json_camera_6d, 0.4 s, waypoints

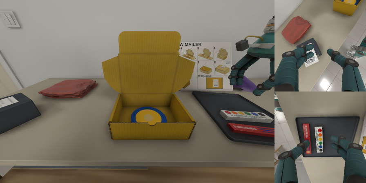R 361 -21 301, -1 88 47, 10 -47 88, 56, tips 0 -37 146, 12 36 147, -12 36 146. L -436 -22 170, 41 44 80, 55 58 -60, 36, tips 0 27 146, 12 -26 146, -12 -25 146. Base. Head 0 28. Camera 1060, 0 -88 -47
{"right": {"position": [0.361, -0.021, 0.301], "rotation": [-0.995, -0.058, 0.081, 0.099, -0.467, 0.879], "gripper": 0.056, "thumb": [0.000, -0.037, 0.146], "index": [0.012, 0.036, 0.147], "middle": [-0.012, 0.036, 0.146]}, "left": {"position": [-0.436, -0.022, 0.170], "rotation": [0.726, -0.687, 0.009, 0.551, 0.575, -0.604], "gripper": 0.036, "thumb": [0.000, 0.027, 0.146], "index": [0.012, -0.026, 0.146], "middle": [-0.012, -0.025, 0.146]}, "base": [0.000, 0.000, 0.000], "head": [-0.001, 0.487]}

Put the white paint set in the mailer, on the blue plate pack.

{"right": {"position": [0.410, 0.056, 0.330], "rotation": [-0.994, -0.063, 0.088, 0.107, -0.474, 0.874], "gripper": 0.048, "thumb": [0.000, -0.034, 0.146], "index": [0.012, 0.033, 0.147], "middle": [-0.012, 0.033, 0.146]}, "left": {"position": [-0.436, -0.022, 0.170], "rotation": [0.727, -0.687, 0.009, 0.551, 0.575, -0.604], "gripper": 0.036, "thumb": [0.000, 0.027, 0.145], "index": [0.012, -0.026, 0.146], "middle": [-0.012, -0.026, 0.146]}, "base": [0.000, 0.000, 0.000], "head": [-0.002, 0.487]}
